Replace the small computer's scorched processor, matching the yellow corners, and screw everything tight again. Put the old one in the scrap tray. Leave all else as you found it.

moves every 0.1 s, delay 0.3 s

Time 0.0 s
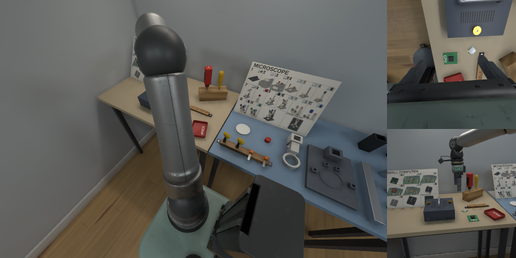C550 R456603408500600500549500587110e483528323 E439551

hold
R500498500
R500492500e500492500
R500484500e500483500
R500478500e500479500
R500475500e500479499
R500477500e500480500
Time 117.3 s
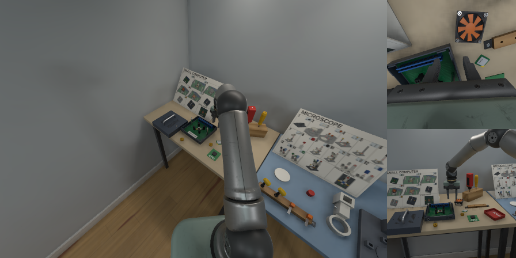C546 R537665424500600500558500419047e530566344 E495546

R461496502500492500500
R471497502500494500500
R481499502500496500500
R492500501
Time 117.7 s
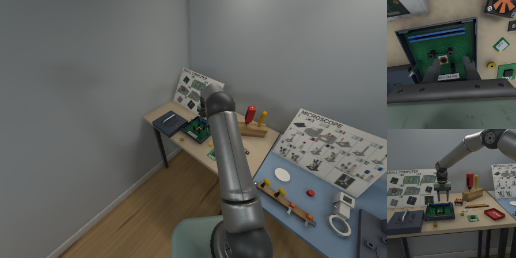C546 R517662426500600500569500428047e520566343 E495546

hold
hold
hold
R500511500
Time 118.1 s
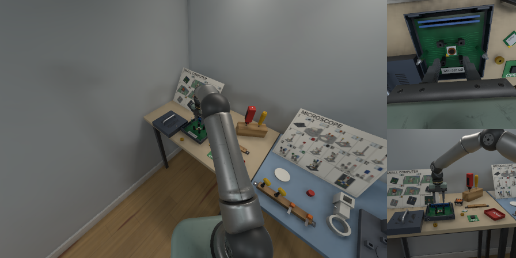C546 R510662427500600500573500431047e516568343 E495546

R500523500
R500532500
R500534500
R500528500
R500518500
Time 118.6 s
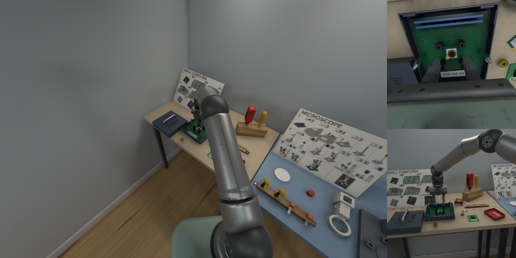C546 R510668427500600500573500431047e516570344 E495546

R500508500
R500502500
hold
hold
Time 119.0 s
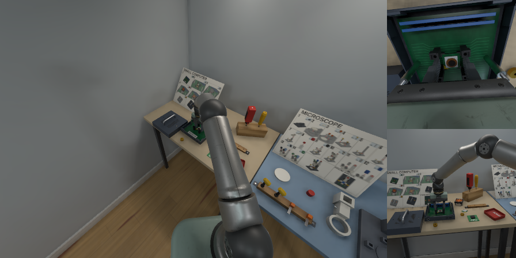C546 R510679427500600500573500431047e516576347 E495546

R500500500500500500460
R500500500500500500460
R500500500500500500460
hold
hold
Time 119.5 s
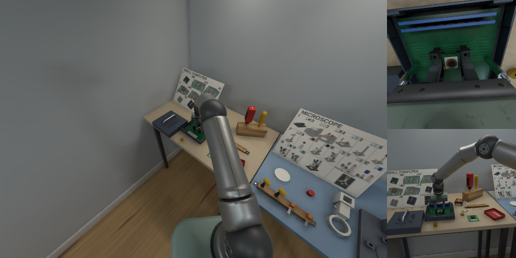C546 R510679427500600500573500431034e516576347 E495546

hold
R500488500
R500474500
R501460499
R502456497
R506461491
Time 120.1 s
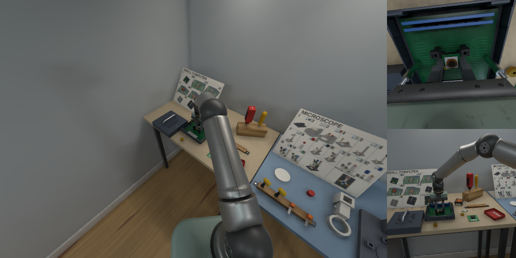C546 R510675427500600501573500431034e516575347 E495546

R511471484499501500500
R518483476499504500500
R524494467500507500500
R529501460500509500500
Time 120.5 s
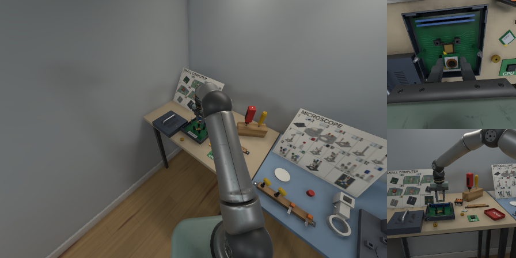C546 R512658424500600501572500431034e517565342 E495546

R531505457499508500500
R531506456499507500500
R531506456500507500500
R531506456500508500500
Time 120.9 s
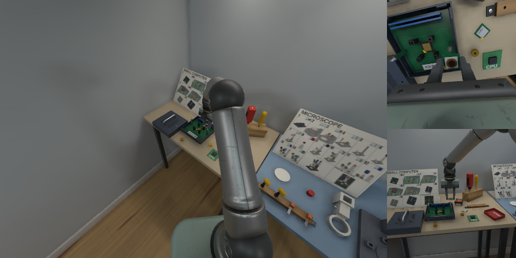C546 R523656409500600501565501424034e521551333 E495546

R531506457499508500500
R531506456499508500500
R531506456499508500500
R531506456500507500500
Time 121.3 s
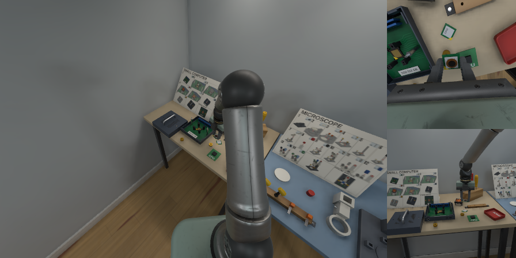C546 R536659389500600501556501417034e526541323 E495546

R531506457500507500500
R530505458499507500500
R527505462499506499500
R520504472500505499500
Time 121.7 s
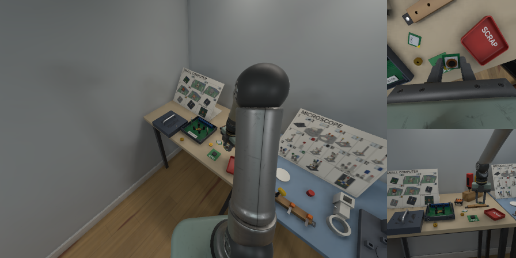C546 R550662369499600501546501411034e532534314 E495546

R513503482500503500500
R506502491
R501500498499501500500
hold
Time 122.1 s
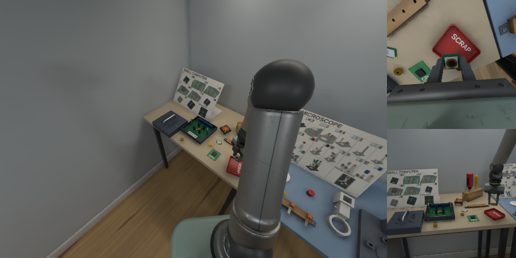C546 R560664355500600501538501407034e537531308 E495546

R500500500500500500500
hold
hold
R499512499
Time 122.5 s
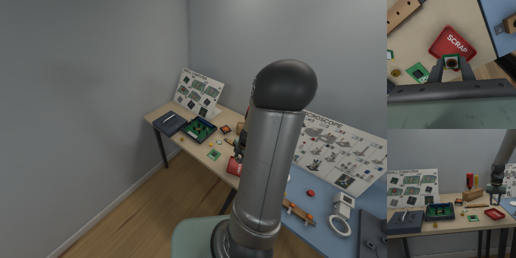C546 R561664353500600500537500407034e538530308 E495546

R499525498
R500533498
R500533498
R500526499
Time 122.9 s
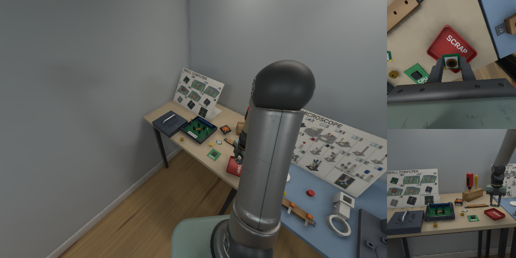C546 R561668353500600500537500407034e539531310 E495546

R500516500
R500507500
hold
hold
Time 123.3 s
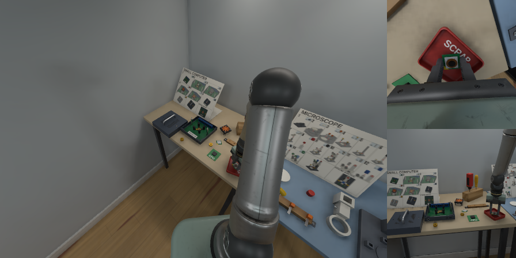C546 R561680352500600500537500407034e543539319 E495546

hold
R500500500500500500513
hold
hold
hold
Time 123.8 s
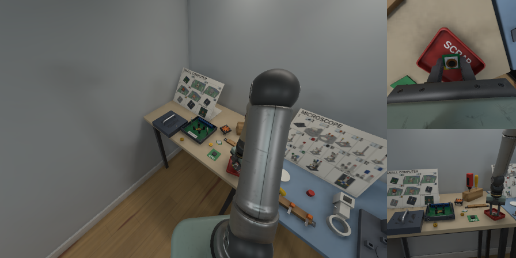C546 R561681352500600500537500407034e544540321 E495546

hold
hold
R500488500
R499476501
R498473504
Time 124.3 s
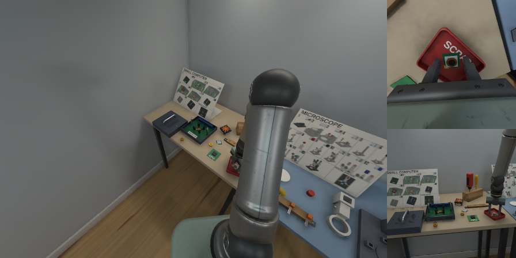C546 R561681352500600500537500407047e544540321 E495546

R496477510500501500500
R492485521500505500500
R488492533500508500500
R484495543500509500500
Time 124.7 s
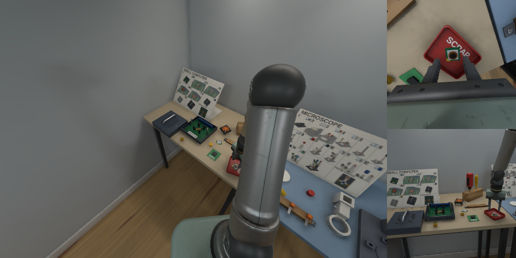C546 R560672354500600500537500407047e540535315 E495546

R481495549500510500500
R481495551500511500500
R481495551500511500500
R482495548500510500500
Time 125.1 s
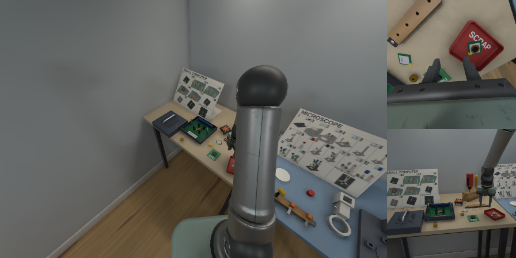C546 R554668369500600500525500403047e534537318 E495546

R483495544500509500500
R487497534501507500500
R492498521501504500500
R497498510
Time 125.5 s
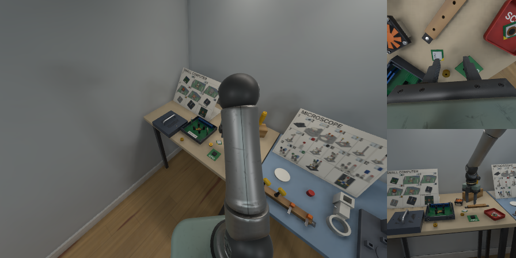C546 R546666391500600499509499400047e526545327 E495546

R499500503
hold
hold
hold
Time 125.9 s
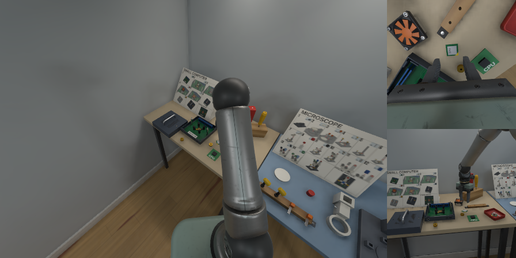C546 R543665399500600500504500400047e524550331 E495546

R500510500
R500521499
R500529499500501500500
R500531499
R499524499
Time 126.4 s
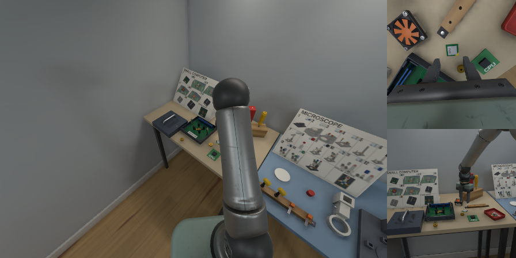C546 R543667399500600500504500400047e524550332 E495546

R499515499
R500510499
R500509500
R500505501
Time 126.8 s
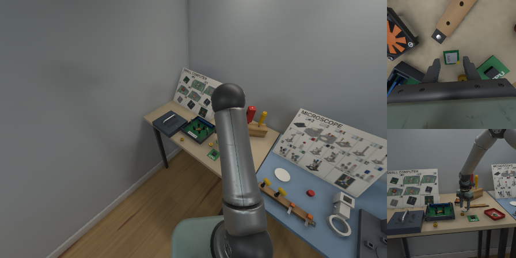C546 R543678399500600500503500400047e524556337 E495546

hold
hold
R500500500500500499460
R500500500500500499460
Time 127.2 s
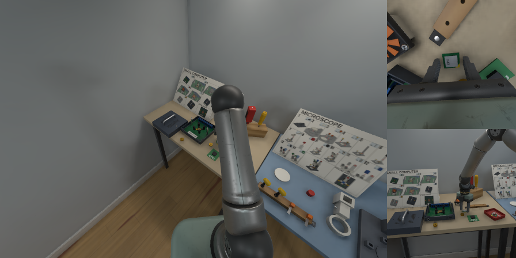C546 R543682399500600500503500400047e524559339 E495546

R500500499500500500462
hold
R500500500
hold
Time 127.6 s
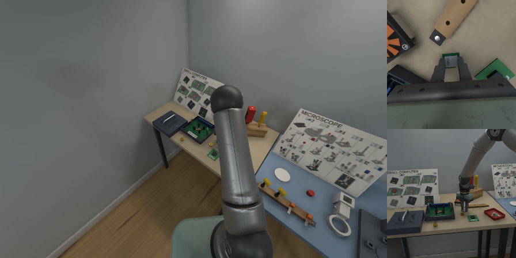C546 R543682399500600500503500400025e524559339 E495546

hold
hold
R500488500
R498475502
R492465507500504500500
